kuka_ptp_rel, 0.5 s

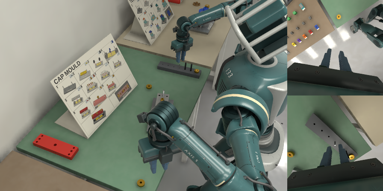R joints 111 69 -122 111 -87 76 -110, 411 -341 82, 0 0 -100, -51 -86 0, 22. L joints 72 112 -40 117 113 -116 -33, 220 480 301, 0 0 -100, -72 -70 0, 24. Torso joints 400. Base. Camera 61 967 1046, 29 -68 -68, -92 -40 1

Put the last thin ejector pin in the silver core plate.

R: PTP_REL {A1 -2.75, A2 -0.67, A3 -0.63, A4 -0.69, A5 -1.68, A6 -2.82, A7 0.36}
L: PTP_REL {A1 0.03, A2 0.05, A3 -0.05, A4 0.00, A5 0.00, A6 0.03, A7 -0.05}
